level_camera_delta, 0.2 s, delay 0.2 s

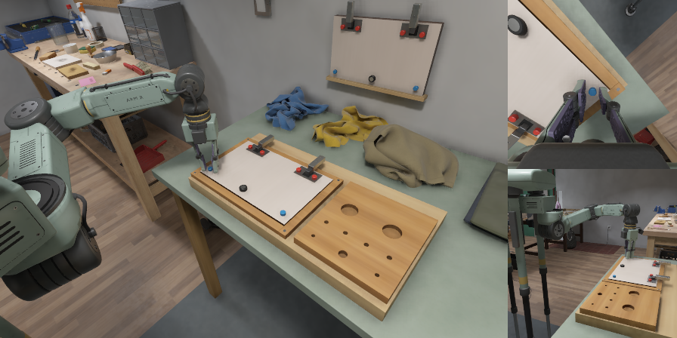R -178 495 671, -1 100 0, -100 -1 -1, 22. Base. Camera 571, -6 62 79, 100 10 0

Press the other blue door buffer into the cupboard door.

R496456496500500500523 B500500500
